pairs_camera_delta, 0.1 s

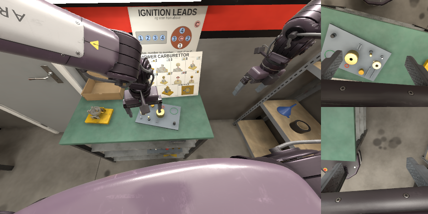R 402 -74 495, 0 57 82, 98 -15 11, 110. L -65 21 454, 0 57 82, -98 15 -10, 110. Base. Camera 631, 0 -57 -82

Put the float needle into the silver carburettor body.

R: position x=-1 y=+0 z=+0 rotation rx=+0.1 ry=+0.1 rz=-0.1 | L: position x=-1 y=+0 z=+0 rotation rx=+0.1 ry=+0.1 rz=-0.1 | base forward=-1 left=-41 turn_left=-0.5
